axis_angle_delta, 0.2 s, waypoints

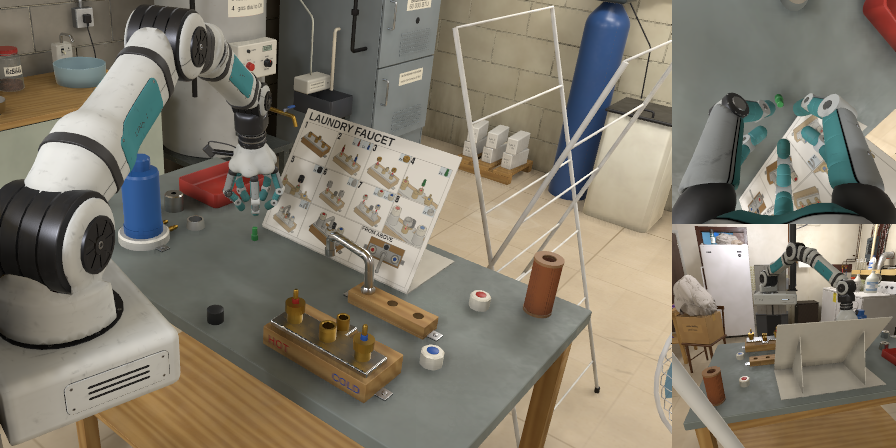R 619 457 949, 11 10 -99, 98 -20 9, 46, tips 0 -30 147, 29 -9 146, 18 25 146, -18 25 146, -30 -9 147. Base. Camera -124 -728 1609, 57 69 -45, 79 -61 6

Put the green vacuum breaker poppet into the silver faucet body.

position: 0.1 0.3 -0.8; rotation: -0.65 0.71 0.27 7.3; gripper: 4.6; thumb: 0.0 0.0 0.0; index: 0.0 0.0 0.0; middle: 0.0 0.0 0.0; ring: 0.0 0.0 0.0; little: 0.0 0.0 0.0
